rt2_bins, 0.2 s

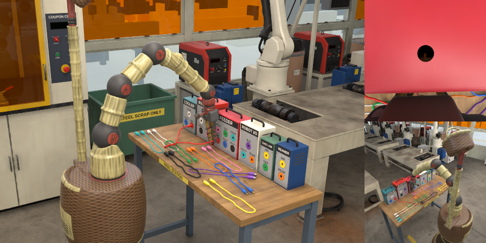R 677 78 67, 17 0 -98, 0 -100 0, 14. Base. Camera -619 -1742 958, 49 81 -34, 86 -51 1

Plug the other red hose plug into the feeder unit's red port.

0 123 128 125 128 130 128 203 128 128 128
